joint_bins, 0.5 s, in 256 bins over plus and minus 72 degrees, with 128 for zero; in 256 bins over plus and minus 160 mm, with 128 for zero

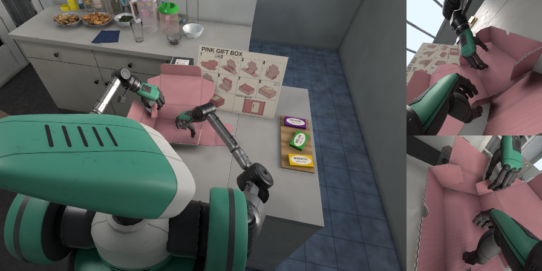R joints 62 23 -49 80 58 -67 -14, 610 -36 817, 2 0 -100, 61 79 1, 72, tips 14 3 124, 21 89 125, 4 89 125, -12 90 122, -28 91 108. L joints 80 16 -40 44 77 -81 -80, 688 122 883, 24 1 -97, 0 100 1, 28, tips 15 -24 124, 21 -67 125, 4 -67 125, -13 -67 122, -28 -69 109. Torso joints 196. Base. Camera -132 -155 1672, 64 3 -76, 7 -100 2

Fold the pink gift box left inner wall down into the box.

128 128 128 128 128 128 128 182 128 128 128 128 128 128 128 128 128 128 128 128 128 128 128 128 127 128 126 128 129 126 50 129 121 127 128 132 127 128 131 127 128 132 128 128 132 128 128 128 128 128
